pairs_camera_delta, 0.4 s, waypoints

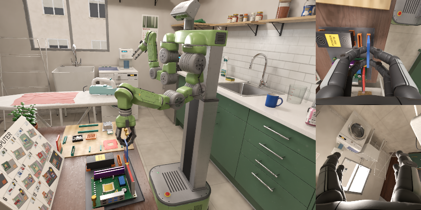R -174 -485 1770, -47 34 81, -56 59 -57, 126, tips 18 -74 147, 18 74 147, -18 74 147, -18 -74 147. L -159 184 939, -4 95 32, 94 -8 34, 1, tips 18 8 146, 18 -9 146, -18 -9 146, -18 8 146. Base. Camera 1381, 4 -94 -34

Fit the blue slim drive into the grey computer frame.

R: position x=+0 y=+0 z=-1 thumb thumb_x=+0 thumb_y=+0 thumb_z=+0 index index_x=+0 index_y=+0 index_z=+0 middle middle_x=+0 middle_y=+0 middle_z=+0 ring ring_x=+0 ring_y=+0 ring_z=+0 | L: position x=-1 y=+9 z=+4 rotation rx=+0.2 ry=+0.1 rz=-0.4 grip=-1 thumb thumb_x=+0 thumb_y=-19 thumb_z=-10 index index_x=+0 index_y=+31 index_z=-19 middle middle_x=+0 middle_y=+31 middle_z=-20 ring ring_x=+0 ring_y=-30 ring_z=-18 | base forward=-1 left=-1 turn_left=+0.0
